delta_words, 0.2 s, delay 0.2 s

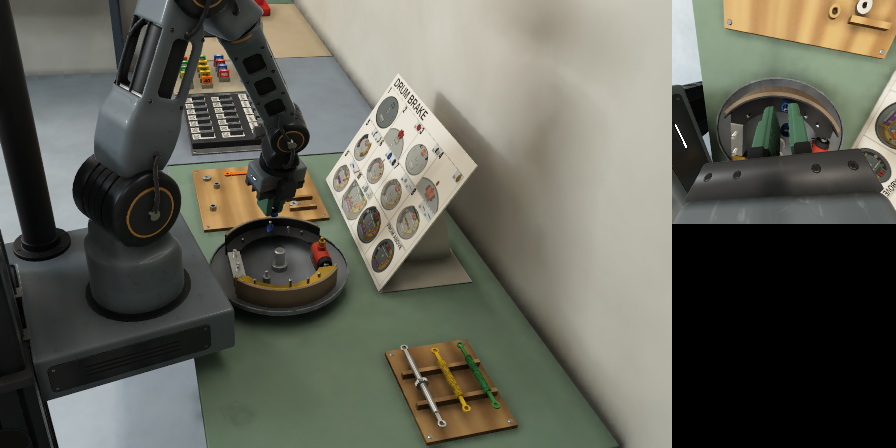R -80 696 1088, -15 96 22, 81 0 58, 14. Base. Camera 807, 4 56 83, 100 -7 0

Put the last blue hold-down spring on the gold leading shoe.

R right 27 up 9 near 106 tipaway 0 close 8 B500500500
